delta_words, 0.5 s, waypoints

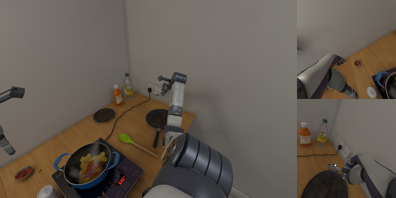R 112 449 764, -22 97 13, -3 -14 99, 2, tips 15 39 125, 24 55 125, 6 55 126, -11 43 57, -22 41 52. L -469 331 245, 0 100 0, 89 0 -45, 96, tips 15 12 123, 21 -106 124, 4 -106 125, -13 -107 122, -28 -104 102. Base. Head -63 33. Camera 1498, 0 55 84, 100 0 0

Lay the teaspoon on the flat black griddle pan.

R left 3 down 169 near 5 tipaway 1 close 2t500510497i499496498m499494497r500500500l501500500 B500500500
